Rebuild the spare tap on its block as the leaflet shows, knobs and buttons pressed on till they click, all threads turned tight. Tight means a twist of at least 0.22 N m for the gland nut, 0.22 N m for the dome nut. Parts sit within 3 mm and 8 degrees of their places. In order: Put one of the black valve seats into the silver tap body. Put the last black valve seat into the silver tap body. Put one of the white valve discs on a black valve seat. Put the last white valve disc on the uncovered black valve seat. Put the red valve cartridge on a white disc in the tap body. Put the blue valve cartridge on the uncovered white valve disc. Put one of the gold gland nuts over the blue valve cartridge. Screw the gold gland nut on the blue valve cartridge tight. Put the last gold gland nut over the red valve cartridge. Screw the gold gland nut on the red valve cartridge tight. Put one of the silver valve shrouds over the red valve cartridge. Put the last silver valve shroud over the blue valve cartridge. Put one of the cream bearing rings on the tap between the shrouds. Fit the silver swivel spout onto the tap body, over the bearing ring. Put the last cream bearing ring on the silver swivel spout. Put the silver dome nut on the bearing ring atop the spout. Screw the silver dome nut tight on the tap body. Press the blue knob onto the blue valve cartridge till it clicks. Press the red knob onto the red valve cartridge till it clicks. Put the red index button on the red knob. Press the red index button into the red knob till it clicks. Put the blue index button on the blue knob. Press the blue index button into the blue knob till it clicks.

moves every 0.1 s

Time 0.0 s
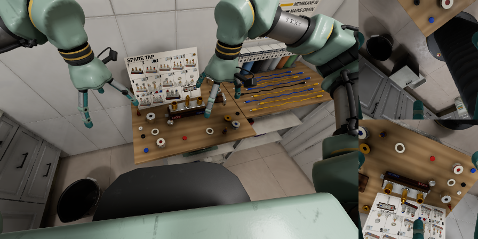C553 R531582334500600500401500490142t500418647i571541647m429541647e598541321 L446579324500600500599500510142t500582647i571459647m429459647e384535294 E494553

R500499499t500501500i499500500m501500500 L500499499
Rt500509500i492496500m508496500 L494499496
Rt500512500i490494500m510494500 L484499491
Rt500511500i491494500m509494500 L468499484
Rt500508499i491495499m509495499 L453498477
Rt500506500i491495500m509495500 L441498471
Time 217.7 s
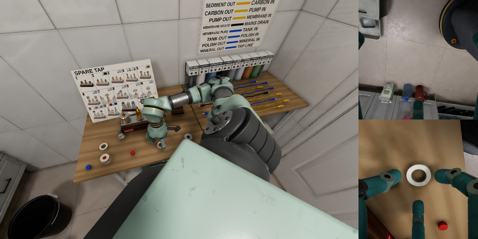C550 R478653339501600500444501417051t500466647i529517647m471517647e544589362 L382580194500600500554500584142t500582647i571459647m429459647e400541129 E443550

R501523499
R501521499500500501500
R501517499
R501511500
hold
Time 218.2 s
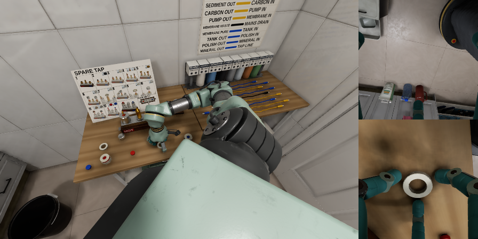C550 R478660339500600500444500417051t500466647i529517647m471517647e544592360 L382580194500600500554500584142t500582647i571459647m429459647e400541129 E443550

hold
Rt500505500i496498500m504498500
Rt500506500
Rt500506500
Rt500506500i496497500m504497500
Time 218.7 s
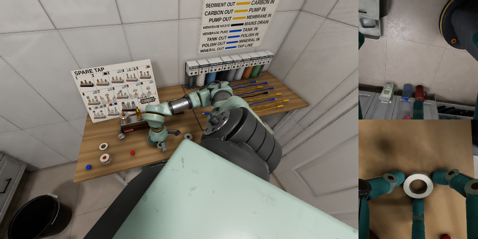C550 R478660339500600500444500417043t500471647i526515647m474515647e544592360 L382580194500600500554500584142t500582647i571459647m429459647e400541129 E443550

Rt500506499i496497500m504497500
Rt500507499i496497500m504497500
Rt500506500i496498500m504498500
Rt500502499i497499499m503499499
Rt500505498i492497497m507497497
R501501499t500505497m508496496
Rm507496497
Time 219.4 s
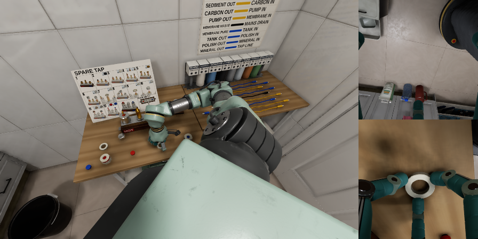C550 R478660339500600500444500417035t500476646i523513646m477513646e544592360 L382580194500600500554500584142t500582647i571459647m429459647e400541129 E443550

hold
hold
R501492500
R499483501500501500500
R494472508500502500500
R487463516500503500500
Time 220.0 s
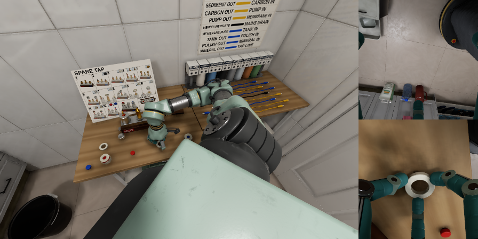C550 R477656340500600500443500418035t500476646i523513646m477513646e544591360 L382580194500600500554500584142t500582647i571459647m429459647e400541129 E443550

R479458526500504500500
R472455533500505500500
R468454538500505500500
R466454540500506500500
R465455541500506500500
